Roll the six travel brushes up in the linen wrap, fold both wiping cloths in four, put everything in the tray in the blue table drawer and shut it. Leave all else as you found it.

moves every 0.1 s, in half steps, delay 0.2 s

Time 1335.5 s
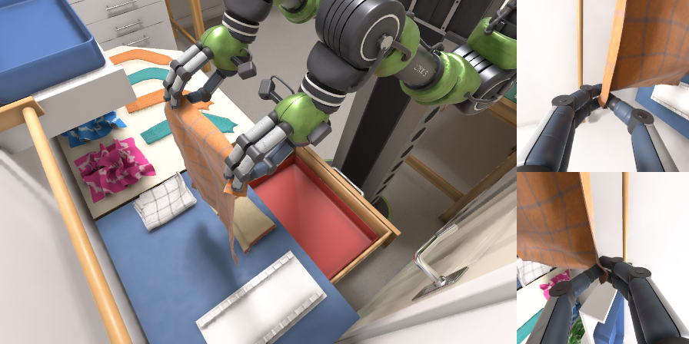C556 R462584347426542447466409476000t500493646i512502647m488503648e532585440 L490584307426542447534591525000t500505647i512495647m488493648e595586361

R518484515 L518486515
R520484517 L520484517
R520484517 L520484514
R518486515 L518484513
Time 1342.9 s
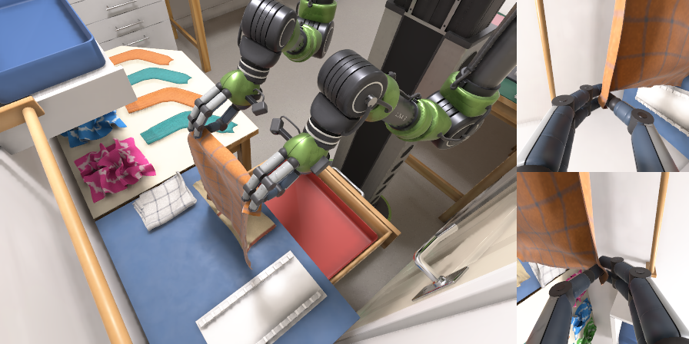C556 R466608351426542447466409476000t500493646i512502647m488503648e534613442 L494608311426542447534591525000t500505647i512495647m488493648e598614363

R476516485501500498500 L476514485
R476514485 L474514484501500498500
R475512483 L475512483
R477512484501500498500 L475512483
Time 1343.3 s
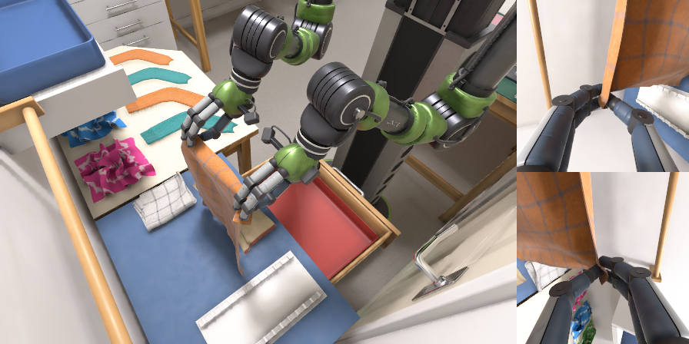C556 R462611348427543447466410475000t500493646i512502647m488503648e533613440 L490611308426542448534591525000t500505647i512495647m488493648e596614362

R477514484 L477512484501500498500
R477514484501500498500 L477514484
R477516484 L477514484501500498500
R476516485501500498500 L479518485
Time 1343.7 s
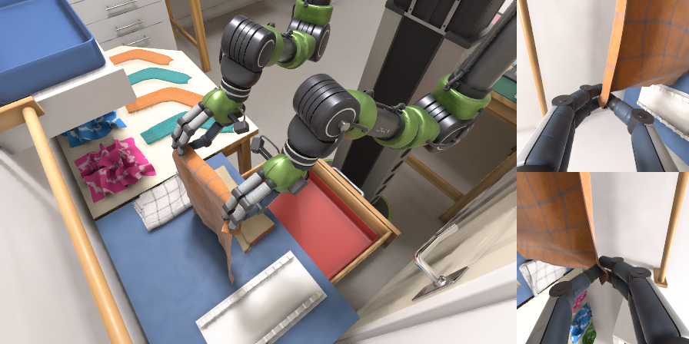C556 R457614344427544447465410474000t500493646i512502647m488503648e530612437 L485614305427544448535590526000t500505647i512495647m488493648e591613360

R476516485501500498500 L478518487501500498500
R478518487501500498500 L478518487
R479518485501500498500 L479518485501500498500
R479518485501500498500 L479518485500500497500
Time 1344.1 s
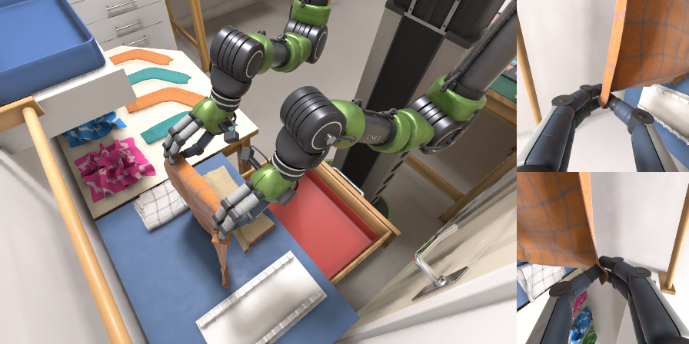C556 R453617341427545448464411474000t500493646i512502647m488503648e528611434 L481617301427545448536589526000t500505647i512495647m488493648e588612358

R480516486501500498500 L479516485501500498500
R482516487 L482516487501500498500
R485512490501500498500 L485512490501500498500
R490508493 L490508493
